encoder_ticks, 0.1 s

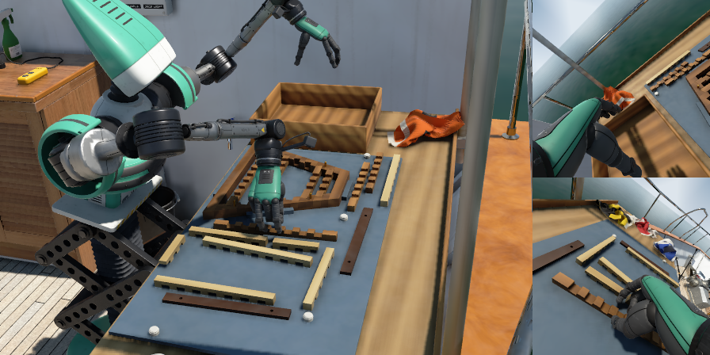R joints 130 16 -118 98 94 -101 159, 514 -96 893, 11 1 -99, 10 -100 0, 7, tips 15 30 124, 21 69 125, 6 34 76, -13 69 122, -19 33 63. L joints 56 83 0 99 84 -98 9, 461 473 1101, 0 0 -100, -100 0 0, 96, tips 15 12 123, 21 -106 124, 4 -106 125, -12 -107 122, -28 -104 102. Torso joints 165. Base. Camera 918 -1235 1677, -31 82 -48, 95 32 -6
3527,2236,708,3163,3122,900,3857,7,15,30,124,21,69,125,6,34,76,-13,69,122,-19,33,63,2691,2989,2052,3176,3003,934,2153,96,15,12,123,21,-106,124,4,-106,125,-12,-107,122,-28,-104,102,165,0,0,2048

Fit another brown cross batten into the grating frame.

3513,2233,702,3163,3112,909,3867,6,15,30,124,21,68,125,6,34,76,-12,70,122,-19,33,63,2690,2989,2053,3176,3003,934,2153,96,15,12,123,21,-106,124,4,-106,125,-12,-107,122,-28,-104,102,165,0,0,2048
